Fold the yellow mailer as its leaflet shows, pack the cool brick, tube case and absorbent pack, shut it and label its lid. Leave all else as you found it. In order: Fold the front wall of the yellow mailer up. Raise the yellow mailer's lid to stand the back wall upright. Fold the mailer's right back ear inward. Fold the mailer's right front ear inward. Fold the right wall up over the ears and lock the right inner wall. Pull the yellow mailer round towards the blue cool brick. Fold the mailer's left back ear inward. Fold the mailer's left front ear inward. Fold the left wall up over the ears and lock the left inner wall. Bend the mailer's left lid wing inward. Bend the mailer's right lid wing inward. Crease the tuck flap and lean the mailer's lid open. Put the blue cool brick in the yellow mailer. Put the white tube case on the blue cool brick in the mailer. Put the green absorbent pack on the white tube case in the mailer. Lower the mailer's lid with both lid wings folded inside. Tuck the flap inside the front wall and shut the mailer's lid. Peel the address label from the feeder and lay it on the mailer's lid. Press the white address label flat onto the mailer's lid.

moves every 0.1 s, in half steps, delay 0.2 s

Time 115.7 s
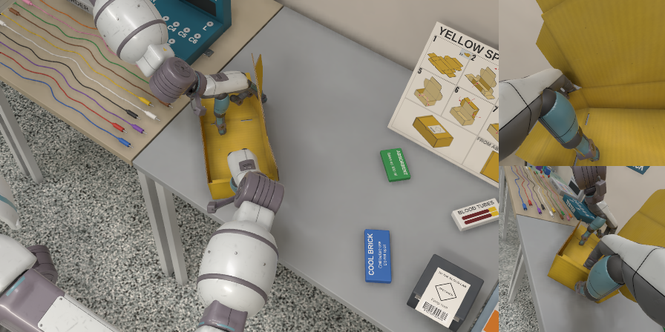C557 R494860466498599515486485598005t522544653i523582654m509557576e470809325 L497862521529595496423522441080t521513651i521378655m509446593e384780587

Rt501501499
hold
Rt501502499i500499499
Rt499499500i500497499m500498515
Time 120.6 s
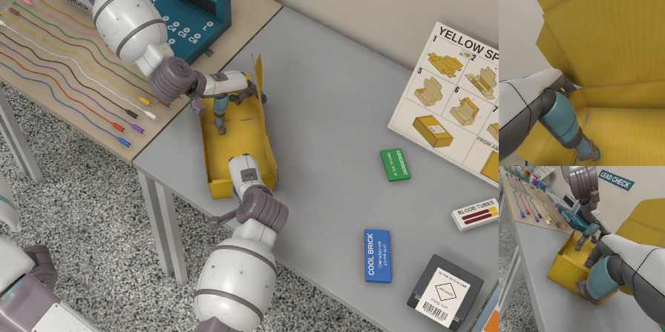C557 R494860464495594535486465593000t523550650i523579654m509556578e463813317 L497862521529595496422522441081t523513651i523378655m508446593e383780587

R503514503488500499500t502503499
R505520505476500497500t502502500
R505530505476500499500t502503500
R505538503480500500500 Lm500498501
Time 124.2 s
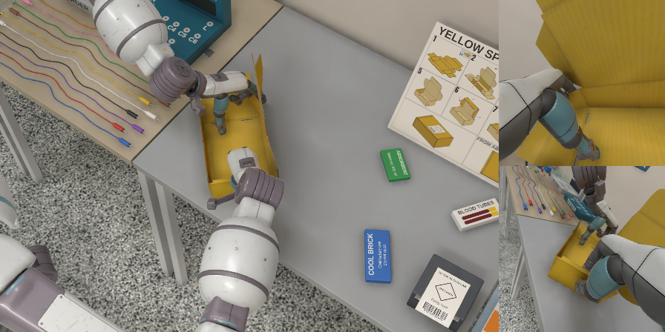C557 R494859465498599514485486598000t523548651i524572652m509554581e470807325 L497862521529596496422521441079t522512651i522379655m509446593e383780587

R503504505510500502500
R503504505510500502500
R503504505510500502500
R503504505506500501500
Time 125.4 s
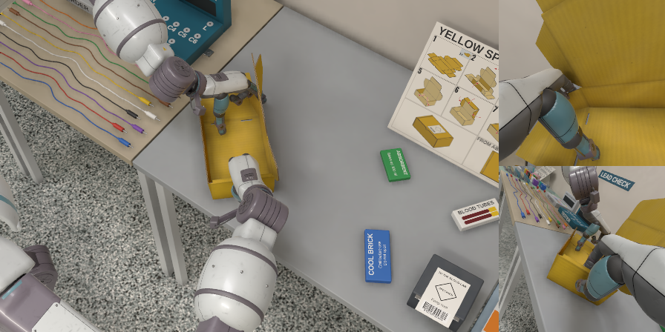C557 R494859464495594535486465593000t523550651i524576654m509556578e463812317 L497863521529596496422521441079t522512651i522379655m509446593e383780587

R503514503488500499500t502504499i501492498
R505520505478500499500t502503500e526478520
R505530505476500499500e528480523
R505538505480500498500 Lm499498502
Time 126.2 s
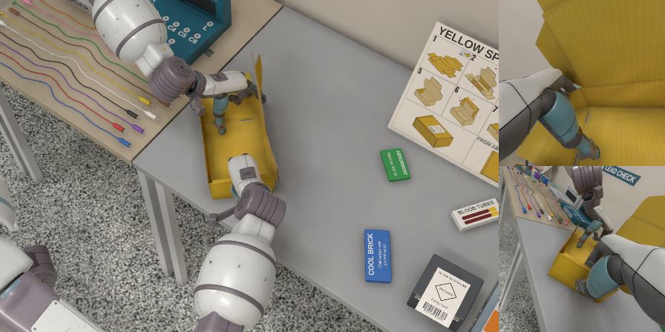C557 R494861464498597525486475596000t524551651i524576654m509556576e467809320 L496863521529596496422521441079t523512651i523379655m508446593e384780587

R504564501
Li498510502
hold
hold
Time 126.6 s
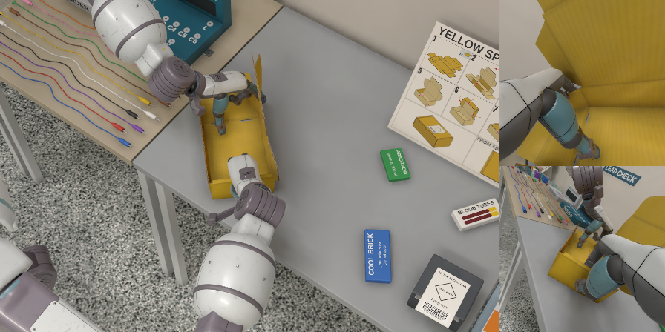C557 R494861464499597526485474596000t524550651i524575654m509556575e467810320 L496863521529596496422521441079t523511651i522377654m508446593e384780587

hold
R504564501490500506500
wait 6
Li498511502
hold
hold
hold
Lm500498502
hold
hold
hold
hold
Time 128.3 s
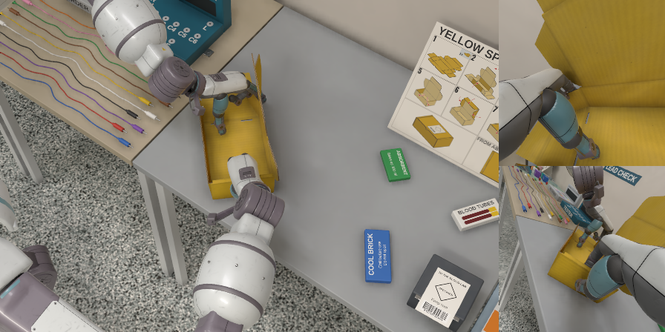C557 R494861464499597525486475596000t524550651i524575653m509556575e467809320 L496863521529596496422521441078t523511651i522378654m509446593e384780587

hold
Li499511502
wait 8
Li499511503
Li500511503
Li500512503
Li500515503
Li499514503
hold
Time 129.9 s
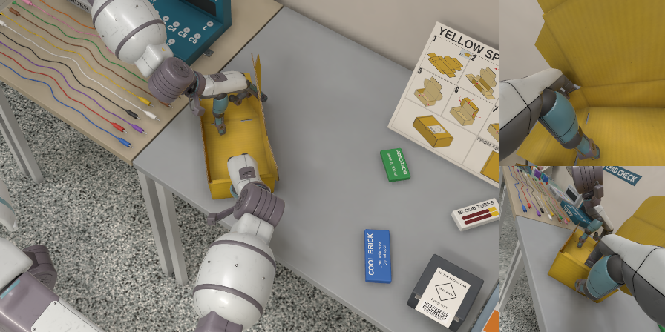C557 R494861464499597525486475596000t524550651i524575653m509556575e467809320 L496862521530595497422522441081t523511651i522374654m509446593e384780587

hold
hold
hold
hold
Lm499498502
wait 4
Lm500498502
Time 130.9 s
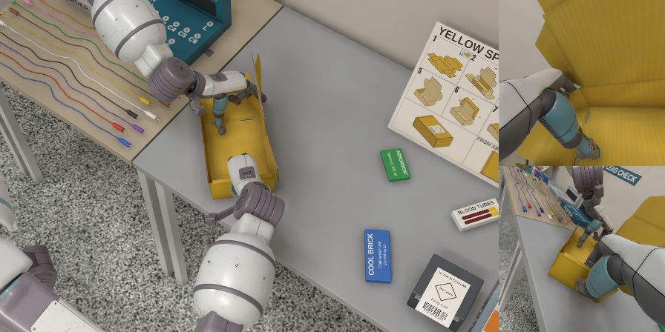C557 R494861464499597525486475596000t524550651i524575653m509556575e467809320 L496862521530595497422522441080t523511651i523376654m508446593e384780587

hold
Li498512502
Li498512502
hold
Li497511502
hold
R502560500t499503499i501495499m500500503
R496544501490500506500t500501500i500499500m500500501
R491528504488502506500t500499500i500501500
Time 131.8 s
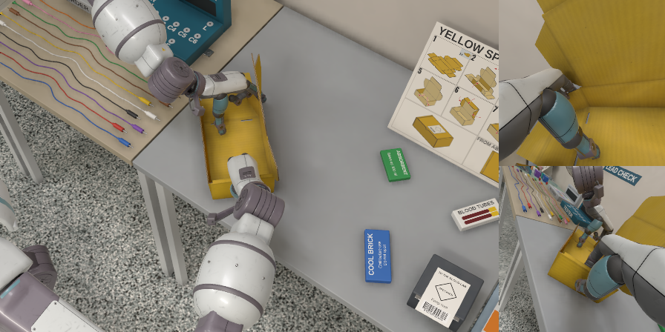C557 R494861464499597525486475596000t524550651i524575654m509556575e467809320 L496862521529596497422522441079t523511651i522377654m508446593e384780587

R490514506487500505500
R493504505485500505500t500499500
R499498506487500503500t501500500i500501500
R503494505490500500500t501496500i500503500m500499502
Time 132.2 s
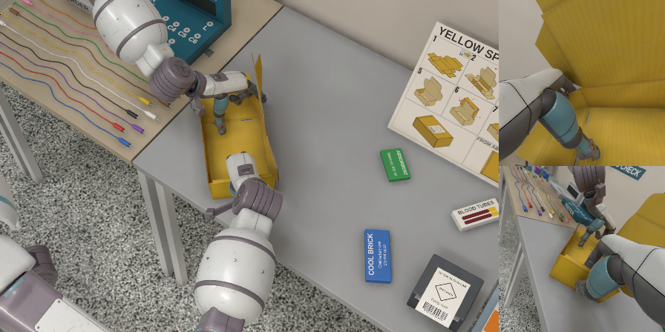C557 R493860465498598518486481597000t523547652i524578654m509557575e469808322 L497862521529596497422522441080t523512651i521377654m508445593e383780587

R503498503494500501500t501496500
Ri500501499 Li499511502
R504506501498500502500t500499500
hold
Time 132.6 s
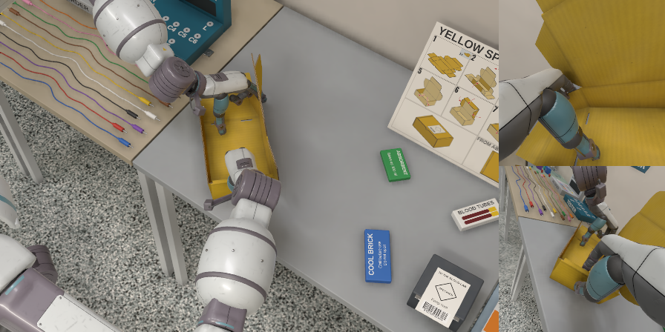C557 R492859465498599514487486598005t524543652i523582654m509556577e470807324 L497862521529596497422522441080t523512651i522378654m508445593e383780587

R504506501i500498500
Rt498495502i499504501m500499506
R504506501500500500500t498499502m500499516
R504508501t498501501
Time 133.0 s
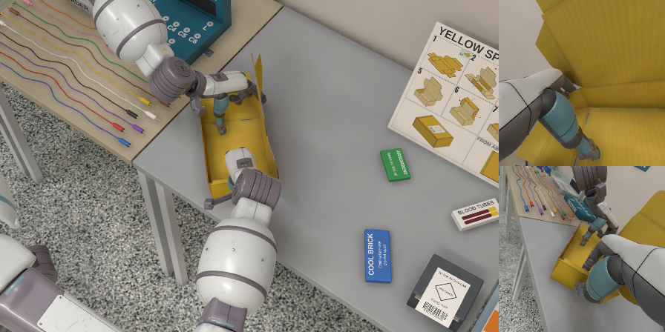C557 R492859465498599513486486598006t524543652i523583654m509555577e470807324 L497862521529596497422522441080t523512651i522378655m508445593e383780587

R504508501t499505500
Rt499506500 Lm500499501
R504508501502500500500
R504508501506500501500t500505500
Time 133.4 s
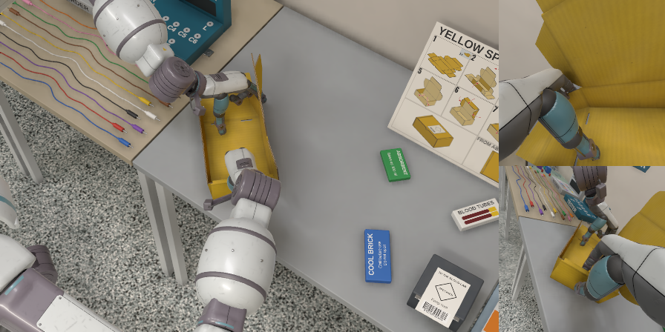C557 R492859465498599514486486598007t522544653i522587655m509554592e470807324 L497862521529596497422522441080t523512651i522378655m508445593e383780587

R504510499510500502500t500505500
R504510499512500503500t500502499i500498500
R502510498514500503500t501508496i501490498m500500498
R504510501516500503500t502515494i503483496m500499496
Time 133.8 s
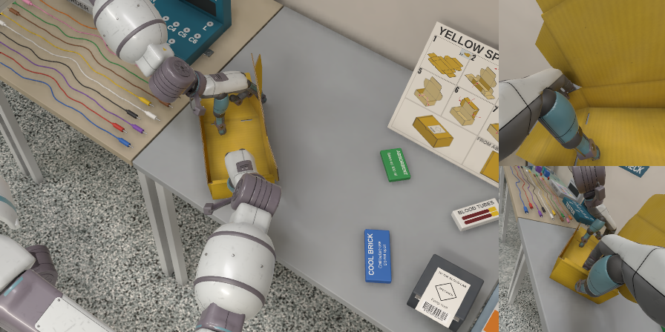C557 R492859464498598520487480597003t521548654i522588655m509555593e468808321 L497862521529596497422522441080t523512651i522379655m509446593e383780587

R502510498518500504500t502518493i503482495e484508482
R502506498518500504500m500500496
R502506498521498505500i502487497m500500496
R504504499524498503500m500500496
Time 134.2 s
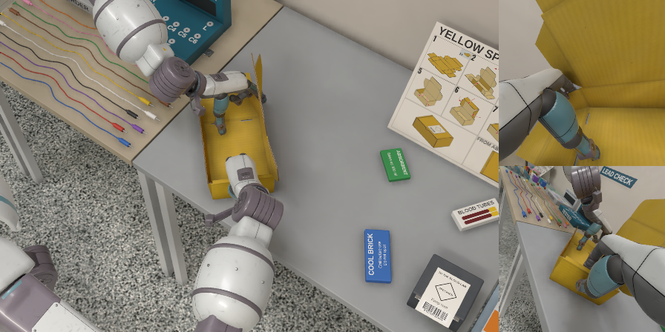C557 R492859464496595530487469594000t521551652i523582654m509554588e465809317 L497862521529596497422522441080t522512651i522379655m509446593e383780587

R504504501518500502500m500500496 Li500509502
R503504503510500502500i502485496m500500496
hold
Rm500500497
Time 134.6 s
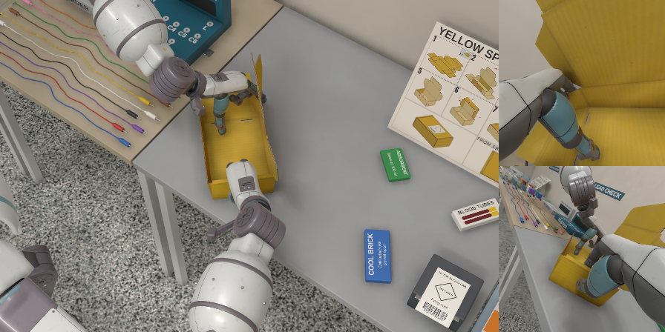C557 R493859463495591541488459590000t521552652i523583654m509554583e461813314 L497862521529596496422522441080t522512651i522378655m509446593e383780587

hold
Rm500501498
hold
Lm499499502
hold
R503502505500500500500t504519492i503480493m500501499 Li499510502
R503502503498500500500t504521492i503478493
R503502503496500501500
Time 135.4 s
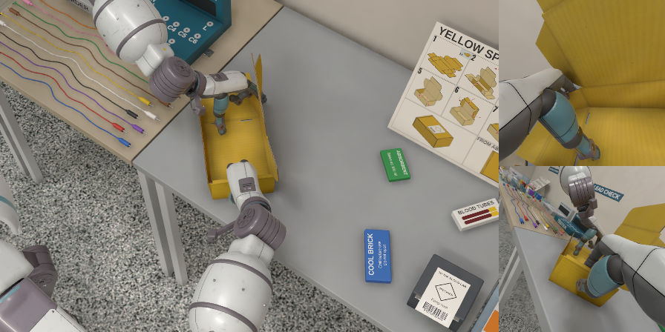C557 R493860463495591541488459590000t521552652i523582654m509555579e461813314 L497863521529596496422521441080t523512651i523378655m508446593e383780587

R503502505494500501500t504521492 Lm500498501
R503502505492500500500
R503502505492500498500 Li498510502
R503504505492500500500
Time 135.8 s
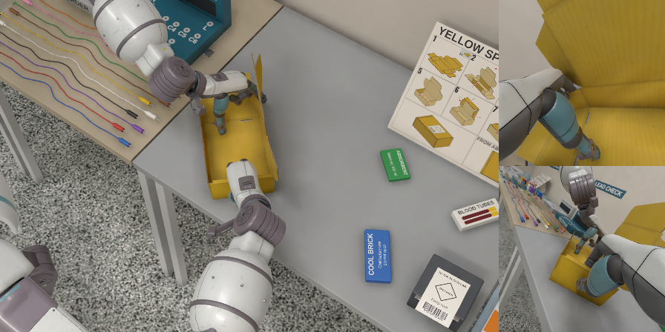C557 R493860463495593537488463592000t521553652i523581654m509556579e462812315 L497863521529596496422521441080t523512651i522378655m508446593e383780587

hold
hold
R503504503500500500500
hold
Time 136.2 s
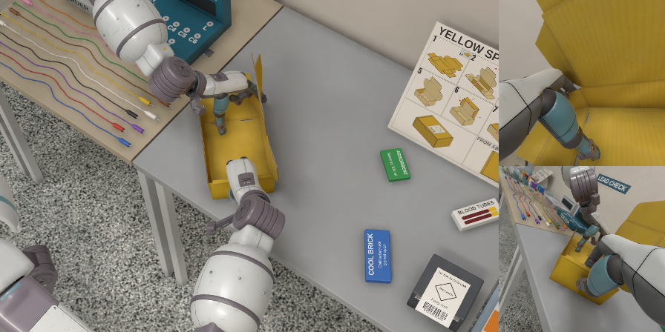C557 R493860463496594533487466593000t521553652i523581654m509556579e463811316 L497863521529596496422521441080t523512651i522377655m508446593e383780587

hold
Lm500499502
hold
R503504505498500502500
R502504509492500500500
R502506509488500499500
R502506509486500499500 Lm500498501
R502508509488500499500
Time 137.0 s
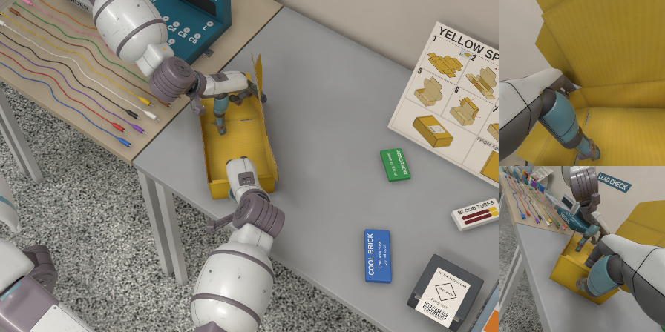C557 R493859464496595530487470594000t521553652i523580654m509556579e465809317 L497863521529596496422522441080t522512651i521377654m508446593e383780587

R503512507490500500500
R503518507
R503524505
R503532505 Li500511502
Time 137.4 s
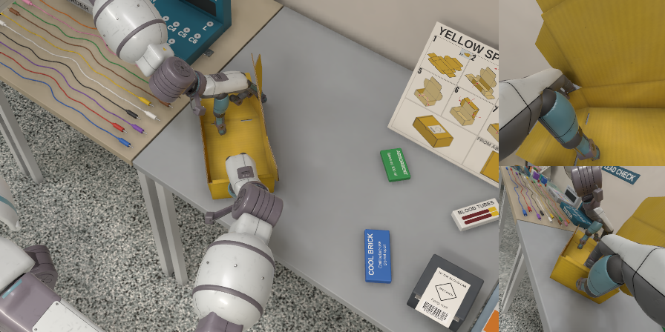C557 R493859464497597523487476596000t522552652i523580654m509556579e467808319 L497862521529596496422522441080t522512651i521377654m509446593e383780587

R503542505498498502500t503521491
R503548505e500510508
R503554507
R503560507496500501500
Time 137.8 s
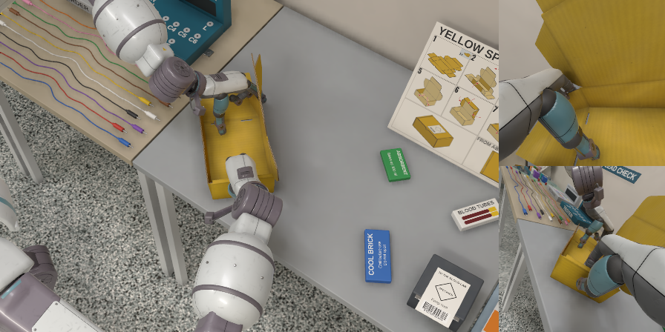C557 R493860464497597524487476596000t522554651i523580653m509556578e467809319 L497863521529596496422521441079t522512651i522378655m509446593e384780587

R503564507
R503566507
hold
hold
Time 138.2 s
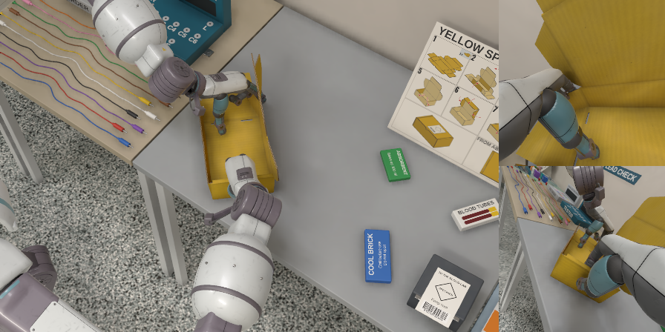C557 R493860464499597525487475596000t522554651i523579653m509557578e467808319 L496862521529596496422521441079t522511651i522378654m508446593e384780587

hold
Lm500499502
Li500511503
Rt502515494i502486496
R501564504t501511496i501490497 Li500511503
Rt501509497i501492498 Li500513503
R502562502t501508498i501494499 Lm500498502
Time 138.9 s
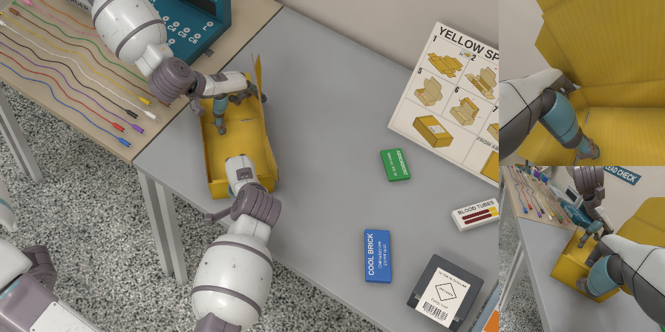C557 R493860464499597525487475596000t522553651i523579653m509557577e466808319 L496862521529596497422522441080t523511651i522374654m509446593e384780587

Rt501507498i501495499 Li500514503
R502564502490500506500t500506498i500496499
R501566504488500506500t500506498i500497499 Lm500497502
R502566502487500505500t500505498
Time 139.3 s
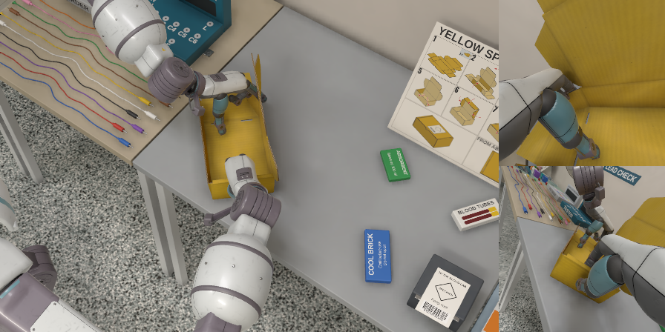C557 R493860464499597525486475596000t522552652i523580654m509558577e466808319 L496862521529595497422522441080t523511651i522376654m509446593e384780587

R502568502
R502570502488500506500i500498500 Lm500498503
R502570500488500508500
R502570500t500506499
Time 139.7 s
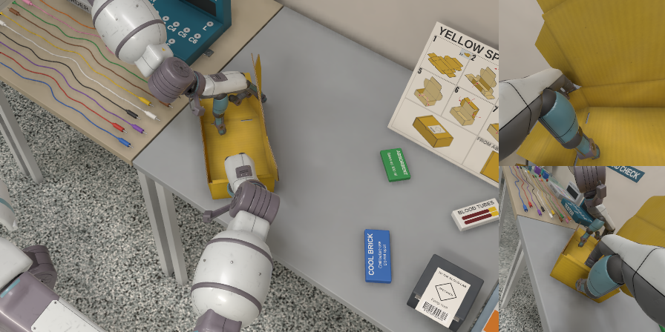C557 R493861464500597522487478597000t522550652i523580653m509557575e467808320 L496862521529596497422522441079t523511651i522376654m509446592e384780587

Lm500497503
hold
Rt500506498 Li499512502
hold
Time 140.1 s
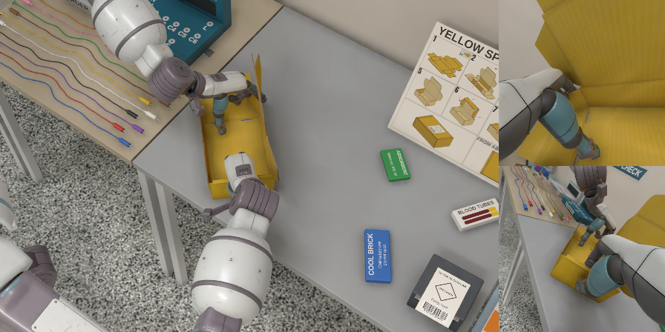C557 R493861464501598521487480597000t522550653i523580654m509557575e468808321 L496862521529596497422522441079t523511652i522376654m509446593e384780587

hold
hold
Lm500498502
hold
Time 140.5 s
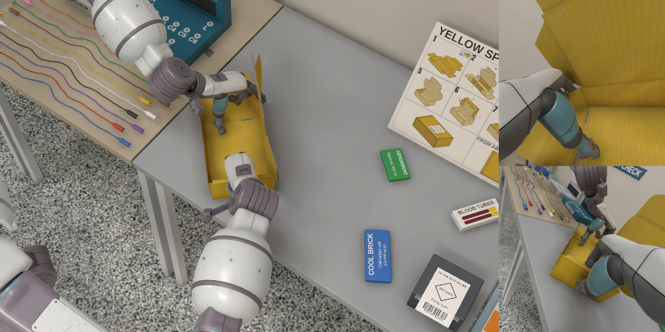C557 R493861464501598521487480597000t522550653i523580654m509557575e468808321 L496863521529596496422521441079t523511652i522378654m508445593e384780587

hold
hold
Lm499498501
hold
hold
hold
Li498511502m500499502
hold
hold
hold
Lm500499501
Li498511502
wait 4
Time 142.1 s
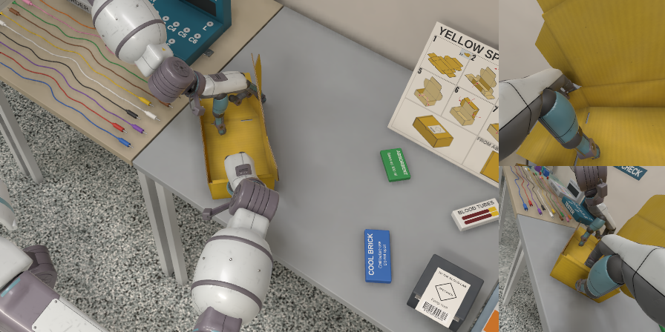C557 R493861464501598521487480597000t522550653i523580654m509557575e468808321 L496862521529596497422522441078t523511652i522378654m509446593e384780587

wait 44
Lm499498501
hold
hold
hold
hold
Li498511502
Lm500499502
hold
hold
Li498511502
hold
hold
hold
Lm500498502
hold
hold
hold
hold
hold
hold
Lm500498502
R502562498494498509500t500505499i500499500
R502544498498498508500i500500499 Li499511502
R502528500502500509500t500504499i500501500
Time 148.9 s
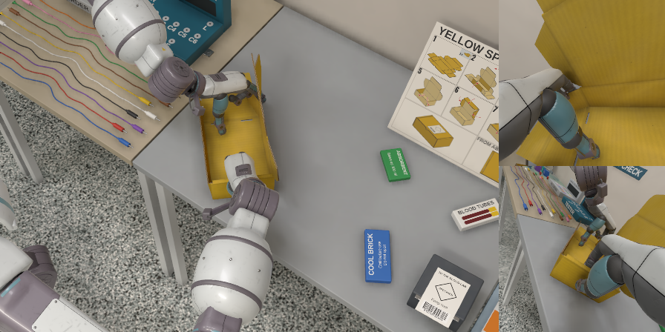C557 R493861464501598521486480597000t522550653i523580654m509557575e468808321 L496862521529596496422521441078t523511652i521378654m509446593e384780587

R502512502508500508500t500503499m500499504
R501502504515500507500t500505498i500498500m500499504
R500496508521500507500t501506498i501496499 Li500511503
R492492507521500507500m499500500
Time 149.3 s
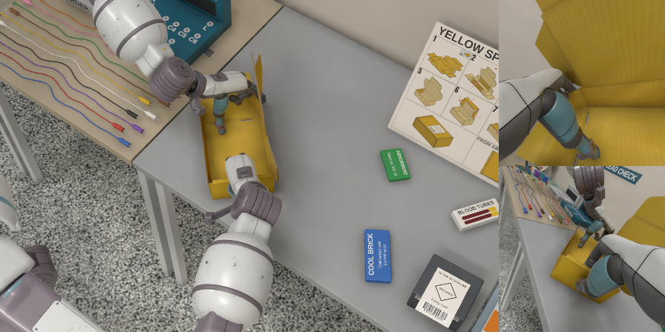C557 R493860464498597525486474596000t521549653i523582654m509556578e467809319 L497863521529596496422521441079t523512651i521379654m509445593e383780587

R481496504518500504500i500498499m500500499e482506482 Li500510502
R469502503512498503500t503511497
R461504501508498502500t504513496i500498500
R463510500t505514496i501496500
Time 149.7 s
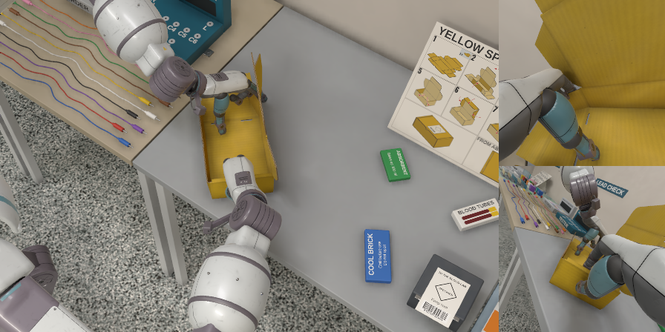C557 R489858465495592538488462591002t519546654i523581653m509556579e462811314 L497862521529596496422521441080t521512651i522378655m509446593e383780587

R473516502503500503500
R485522505t504511497i500496499
R493530505t504508497i500498499
R497530505t504505499i500499500 Lm500499502
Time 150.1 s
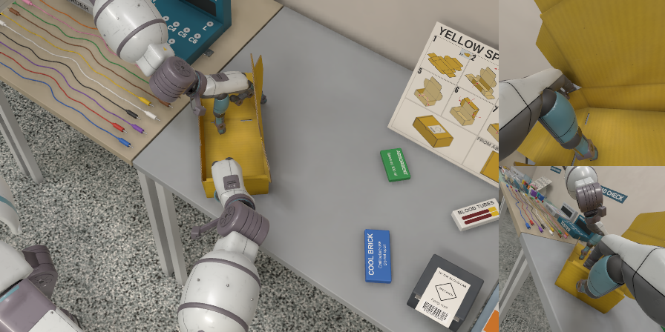C557 R484859464495591540488459591000t520550653i524580654m509556579e460811312 L497862521529596496422521442078t519511651i522379655m509446593e383780587

R499524506t504503499i500499500 Li499509502
R500520508t502505498i501496499
Rt501506498
Rt501506498i501497499
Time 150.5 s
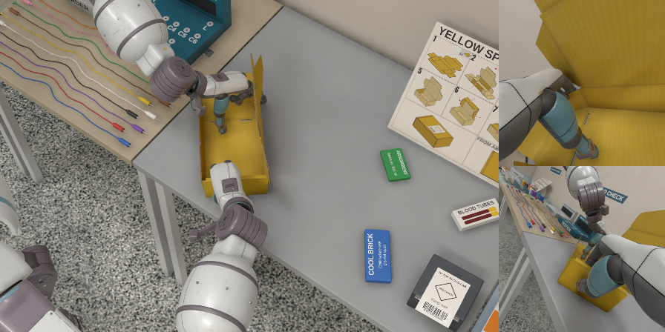C557 R483861464495591541488459590000t521551652i523581654m509556578e459812312 L497862521529596497422521442077t520510651i522378655m509446593e384780587

Rt501508498i500496499
Rt501510497i500495499
Ri501494499
Ri501495499 Lm500498501
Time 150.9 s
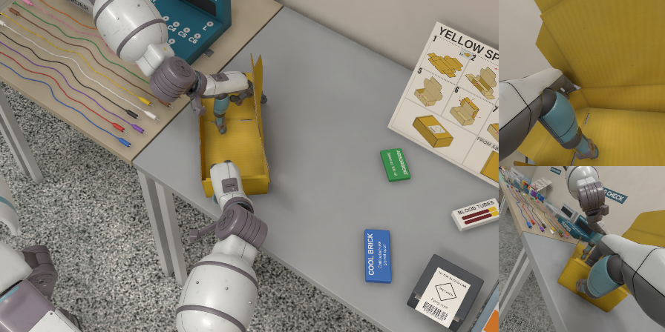C557 R483861464495591541488459590000t521551652i523579653m509556579e459812312 L497862521529596497422521442077t520510651i522378655m509446593e384780587

Rt501508498i500498500
Rt501506498i500499500
Rt501505499i500500499
Rt501503499i500501500 Li499510502
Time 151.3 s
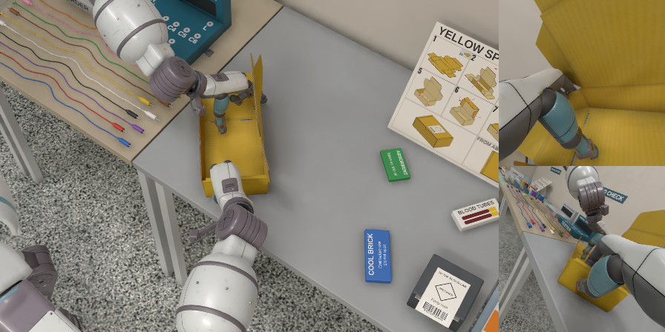C557 R483861464495591541488459590000t521551652i523579654m509556579e459812312 L497862521529596497422521442078t520510651i522378655m509446593e384780587

Rt501502499i500502500
Rt501504499i500499500m500499501
Rt501506498i500496499
Rt502510497i501492498
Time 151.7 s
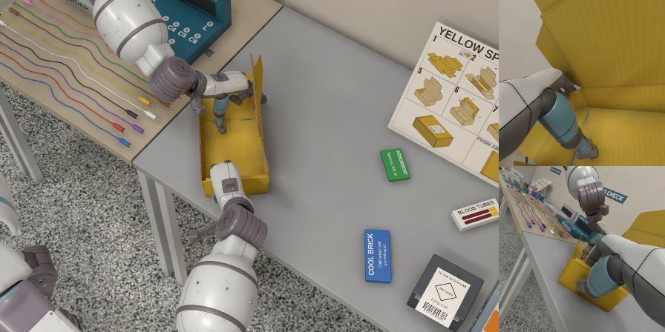C557 R483861464495591541488459590000t521550652i523581654m509556579e459812312 L497862521529596497422521442078t520510651i522378655m509446593e384780587

Rt502510497
Ri501495499m500500499
Rt501508497i500497499
Rt501507498i500498500
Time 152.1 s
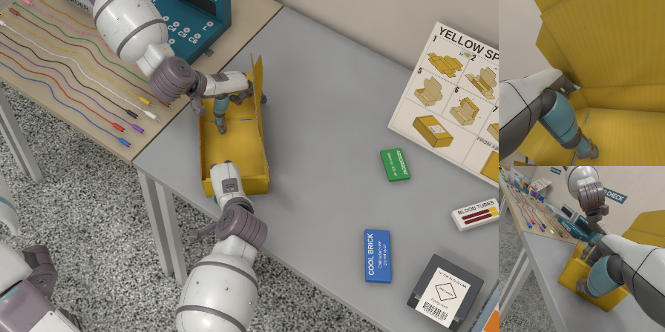C557 R483861464495591541488459590000t521551652i524578653m509556579e459812312 L497862521529596497422521442078t520510651i522378655m509446593e384780587

Rt501506498i500499500 Lm499498502
hold
Rt501505499i500499500
Ri500501500
hold
Rt501504499
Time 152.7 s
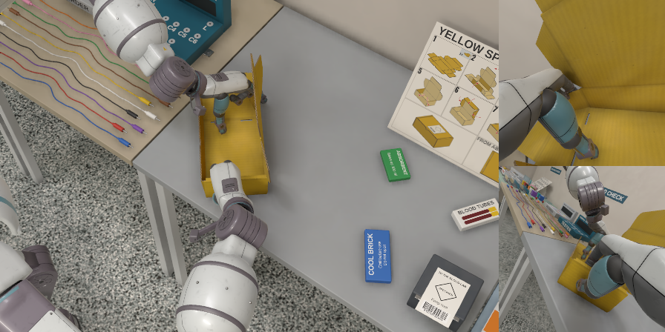C557 R483861464495591541488459590000t521551652i523579654m509556579e459812312 L497862521529596496422521441078t521510651i523378655m508445593e383780587

hold
Ri500498500
Rt501505499 Lm500499502
Li497510502
hold
Rt501503499i500500499
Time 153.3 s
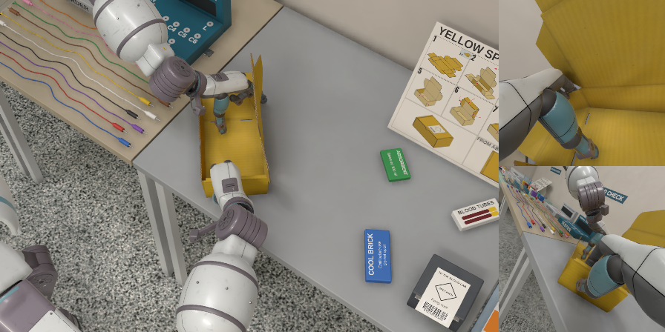C557 R483861464495591541488459590000t521550652i523581654m509556579e459812312 L497862521529596496422521441078t521510651i523378655m508446593e383780587

Rt501502499i500501500m500500501 Li498511502m500498502
Rt501501499i500502500m500499503
Rt501504499i500499500 Li498510502
Rt502508498i501494499
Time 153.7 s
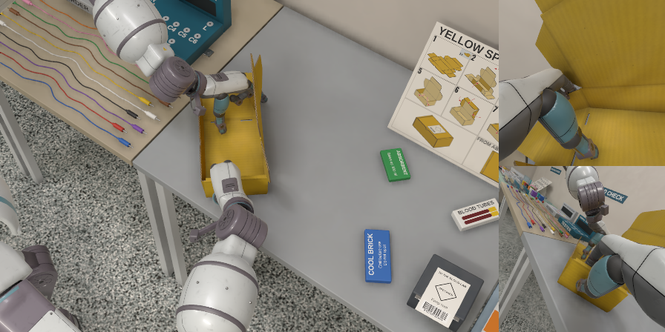C557 R483861464495591541488459590000t521550652i523582654m509556579e459812312 L497862521529596497422522442078t520510651i522377655m508446593e384780587

Rt502512496i502488497m499501501
Ri501490497m499501500
R500518508t502510497i501494499m500501499
Rt501508497i500497499 Li499509502
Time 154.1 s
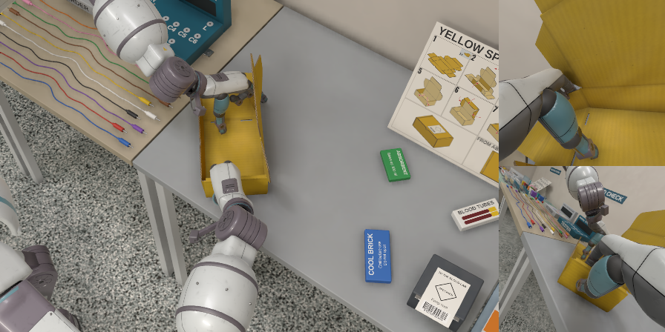C557 R484861464495591542488458590000t521551652i524578653m509555580e459812312 L497862521529596497422522442078t520510651i521377655m509446593e384780587

R501518506496500501500t500504499i500498500
R503520505t501500500i500500499m500499501
R503520505494502501500t500499500i500501500 Lm500497501
R503520505492502500500
R503520505491502502500t500499500i500501500
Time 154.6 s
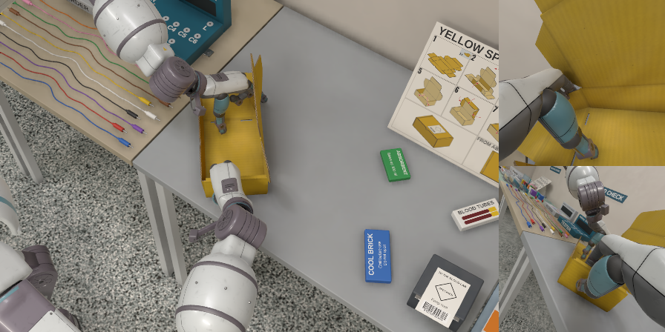C557 R484861464496591541488459590000t521550652i523579653m509556579e459812312 L497862521529596497422522442078t520510651i522376655m509446593e384780587

R503520505491502502500t500498500i500501500 Li498509501
R503520505489506502500t500492500i499506500m499500503 Lm500498503
R503520505485510501500t500482501i498513501m499500506 Li499507501
R503520505483514502500t500478501i498518501m500499508 Li499507502
